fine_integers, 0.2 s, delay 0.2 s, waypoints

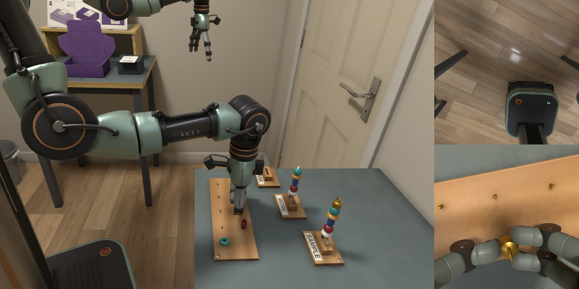R 449 -422 24, 0 0 -100, 53 85 0, 6, tips 0 -13 129, 12 11 131, -12 10 130. L 657 237 208, 0 0 -100, 0 -100 0, 126, tips 0 75 145, 12 -74 147, -12 -74 147. Base. Camera 154 -836 502, 42 74 -52, 88 -46 4
44887,-42242,2430,-8619,-30180,-36,602,0,-1251,12879,1152,1114,13101,-1152,1007,13040,65702,23695,20757,-31395,8,38,12610,0,7514,14544,1151,-7408,14653,-1151,-7408,14653,0,0,0

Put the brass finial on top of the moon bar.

47941,-42816,9132,1242,-31354,-25,0,0,-842,12693,1151,644,12875,-1152,649,12828,65709,23730,20751,-31402,8,16,12610,0,7516,14543,1151,-7410,14652,-1152,-7410,14652,-38,94,2
